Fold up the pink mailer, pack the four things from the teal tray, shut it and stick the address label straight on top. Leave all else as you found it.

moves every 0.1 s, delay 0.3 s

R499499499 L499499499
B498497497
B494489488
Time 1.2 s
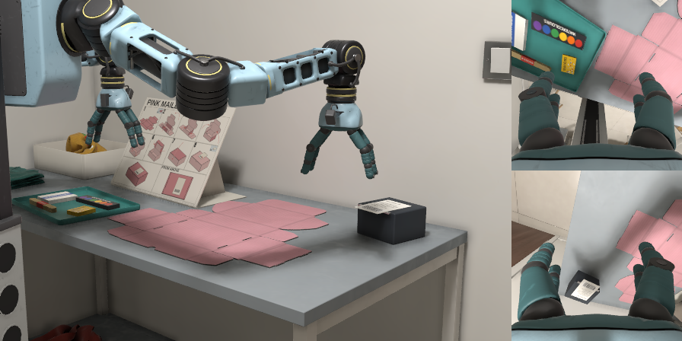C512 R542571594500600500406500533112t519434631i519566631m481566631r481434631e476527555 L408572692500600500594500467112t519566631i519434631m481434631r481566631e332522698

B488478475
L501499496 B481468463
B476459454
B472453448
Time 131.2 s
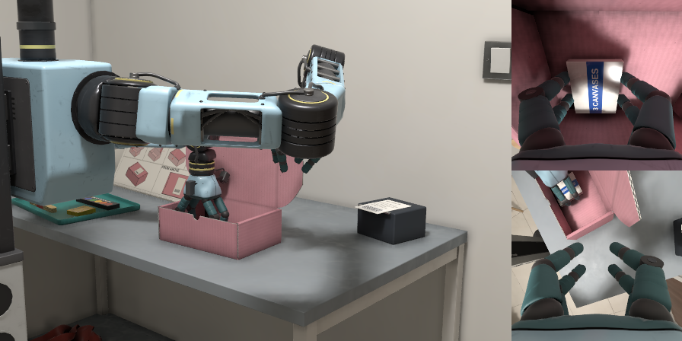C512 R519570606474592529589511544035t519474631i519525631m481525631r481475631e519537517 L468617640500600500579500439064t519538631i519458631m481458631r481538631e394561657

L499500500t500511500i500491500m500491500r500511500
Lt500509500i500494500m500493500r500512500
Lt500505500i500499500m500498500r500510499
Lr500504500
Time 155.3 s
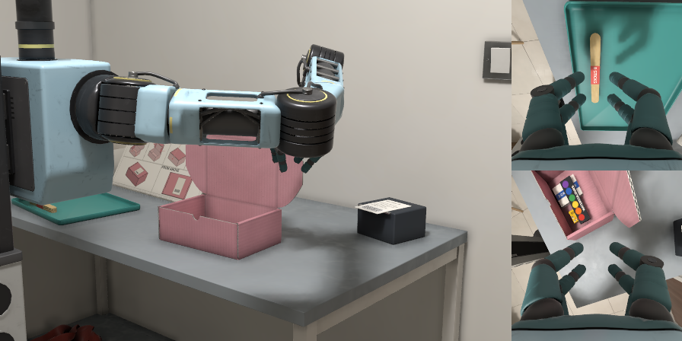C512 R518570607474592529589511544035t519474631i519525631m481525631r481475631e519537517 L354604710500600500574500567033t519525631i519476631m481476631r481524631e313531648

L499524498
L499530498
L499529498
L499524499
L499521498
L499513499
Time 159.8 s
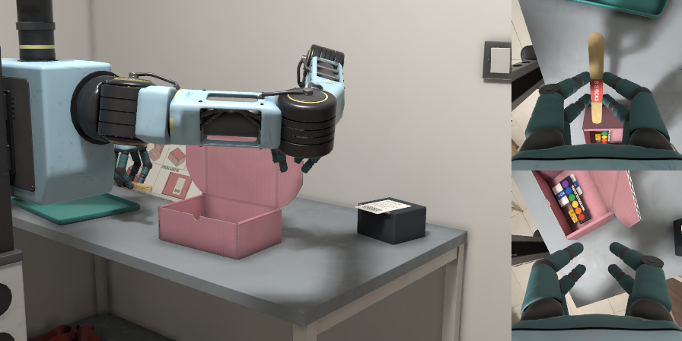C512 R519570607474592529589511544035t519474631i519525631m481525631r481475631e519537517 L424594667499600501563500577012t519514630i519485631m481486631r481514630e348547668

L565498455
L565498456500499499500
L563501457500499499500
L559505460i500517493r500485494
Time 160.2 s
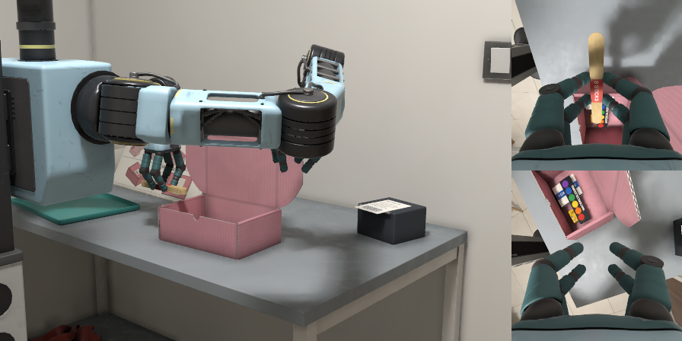C512 R519570607474592529589511544035t519474631i519525631m481525631r481475631e519537517 L447593653499600500562501578012t519514630i519485631m481486631r481514630e373550668

L546521469
L532537481
L517545492
L507543498
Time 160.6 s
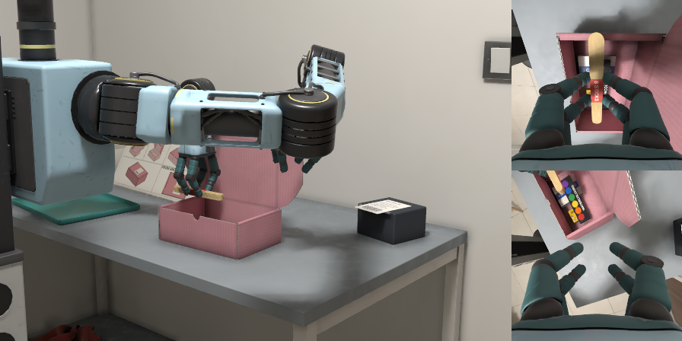C512 R519570606474592529589511544035t519474631i519525631m481525631r481475631e519537517 L468593639499600500561501579012t519514630i519486631m481486631r481514630e396549660

L501535501
L499527501500499499500t500493498i500513495m500512496r500489496
L498516501t500498500i500504499m500504499r500496499
Lt500501500i500499500m500499500r500501500
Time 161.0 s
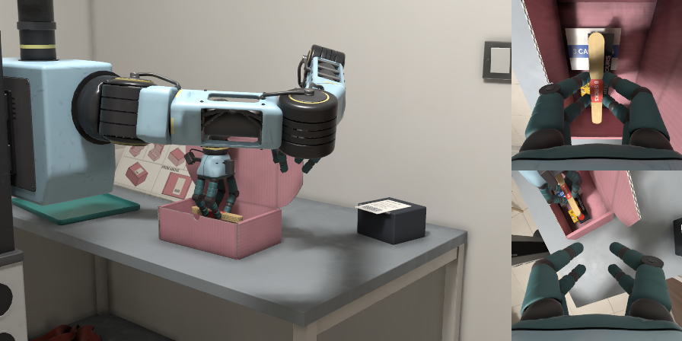C512 R519570606474592529589511544035t519474631i519525631m481525631r481475631e519537517 L477605634499600500561501579012t519514630i519486631m481486631r481514630e403553654

Lt500503500i500497500m500497500r500503500
Lt500505500i500495500m500495500r500505500
Lt500508500i500493500m500493500r500508500
Lt500508500r500505500
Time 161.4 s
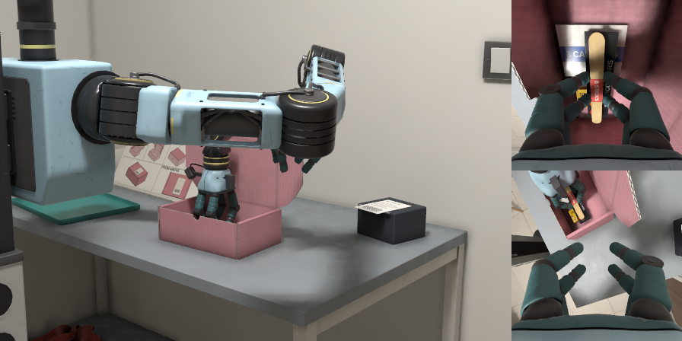C512 R519570606474592529589511544035t519474631i519525631m481525631r481475631e519537517 L477612634500600500560500580014t519515631i519485631m481485631r481515631e403556653

Lt500507500i500497500
hold
Lt500499500
hold
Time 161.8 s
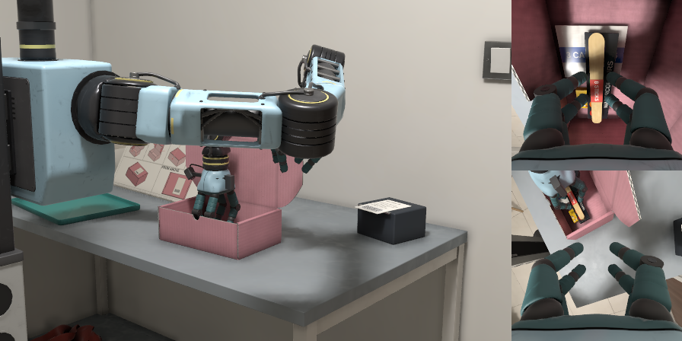C512 R519570606474592529589511544035t519474631i519525631m481525631r481475631e519537517 L477612634500600500560500580028t519522631i519478631m481479631r481522631e403556654

hold
hold
L499480500t500499500
L499459500500501500500t500502500i500497500m500497500r500503500
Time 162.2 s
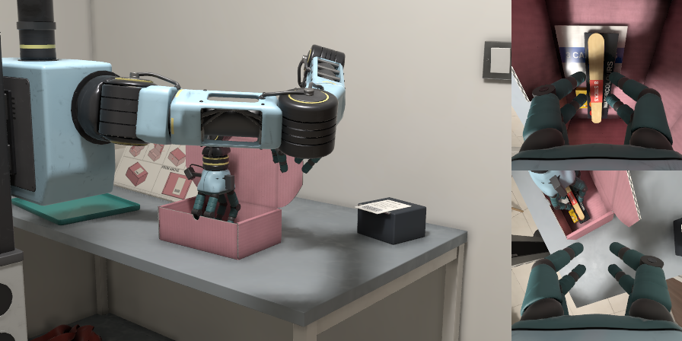C512 R519570606474592529589511544035t519474631i519525631m481525631r481475631e519537517 L477612634500600500560500580030t519524631i519477631m481477631r481522631e403556654

L496442502501505499500
L491437504502512498500m500498500
L480448511504526497500
L469461517506541495500
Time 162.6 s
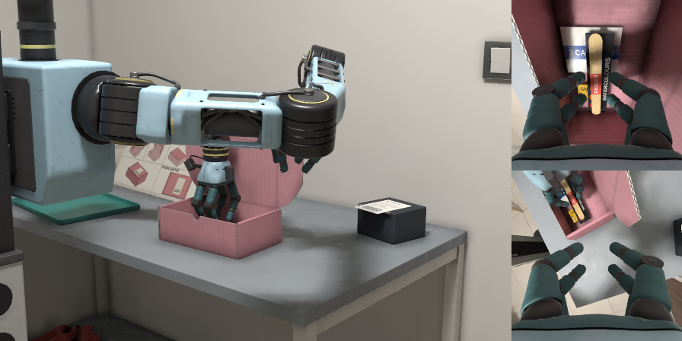C512 R519570606474592529589511544035t519474631i519525631m481525631r481475631e519537517 L477605634500600500561500579032t519524631i519476631m481476631r481524631e403554654

L462473522508552494500
L458478524509557493500
L457480525509559493500
L457480526510560493500
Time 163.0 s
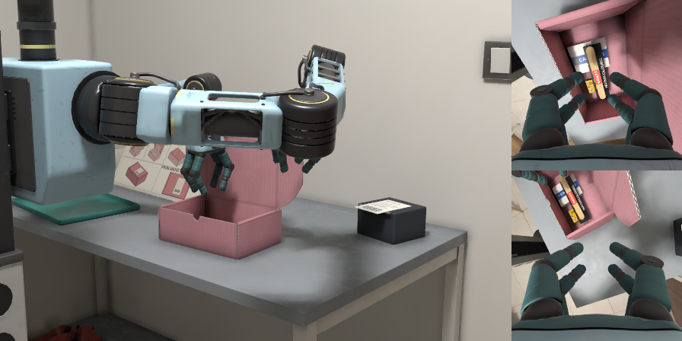C512 R519570606474592529589511544035t519474631i519525631m481525631r481475631e519537517 L471588638506600504582493557035t519525631i519475631m481475631r481525631e398547660

L457481527510560493500
L458482530510560493500
L459483532510560493500
L460484535510560493500
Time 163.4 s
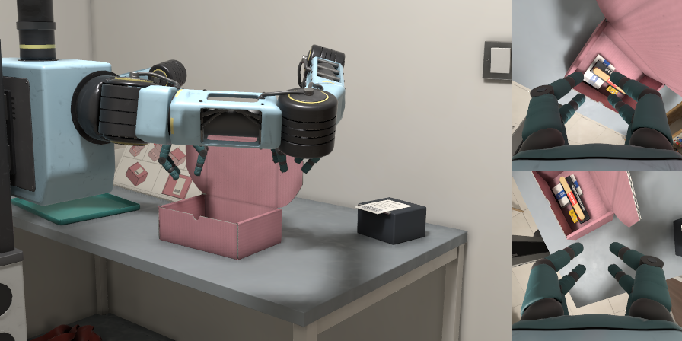C512 R519570606474592529589511544035t519474631i519525631m481525631r481475631e519537517 L458582646519598507598482492035t519525631i519475631m481475631r481525631e380543668

L461484537510560493500
L462484538510559493500
L463484538509559493500
L465485536509557493500
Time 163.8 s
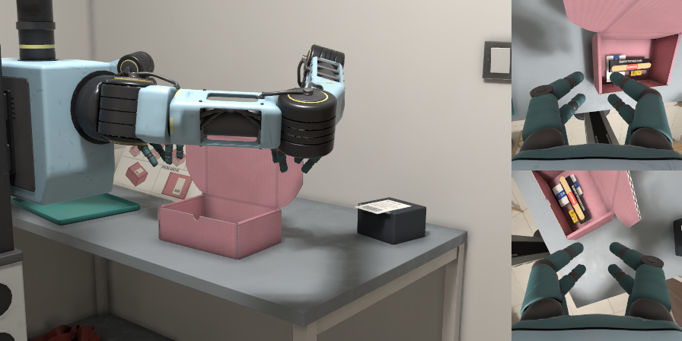C512 R519570607474592529589511544035t519474631i519525631m481525631r481475631e519537517 L445576657530595501569479430035t519525631i519474631m481475631r481525631e357541670

L470487530508549494500
L477490524506538495500
L486493514504524497500
hold
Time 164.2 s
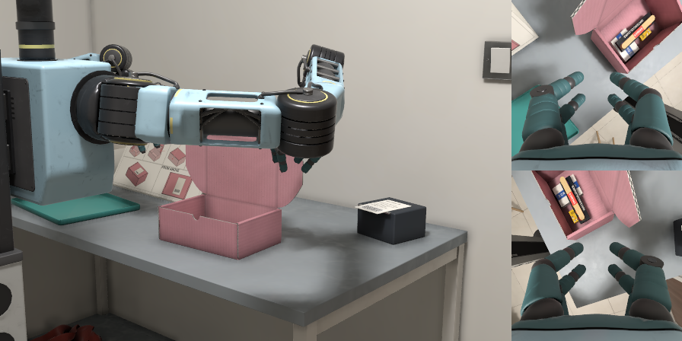C512 R519570607474592529589511544035t519474631i519525631m481525631r481475631e519537517 L433571669535593489510485402035t519525631i519474631m481475631r481525631e341539667

hold
L499500500
hold
hold
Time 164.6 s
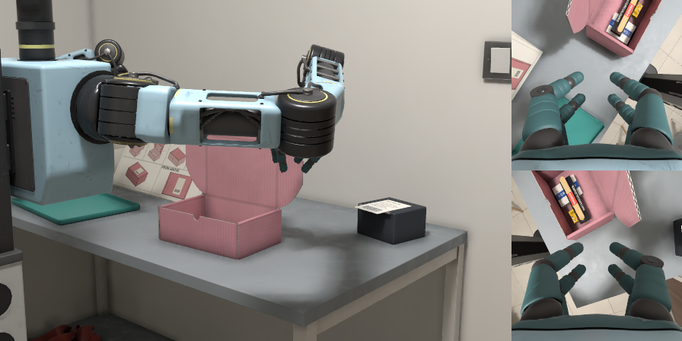C512 R519570607474592529589511544035t519474631i519525631m481525631r481475631e519537517 L428569674534592483483489402035t519525631i519474631m481475631r481525631e338538665

B498496503
B492486512
B485473523
B481465529
B482467527
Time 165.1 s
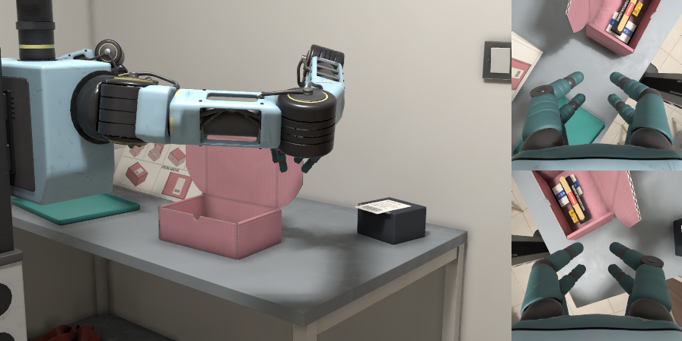C512 R518570607474592529589511544035t519474631i519525631m481525631r481475631e519537517 L428569674534593483482489402035t519525631i519474631m481475631r481525631e337538665

B487478518
L499502504
hold
hold
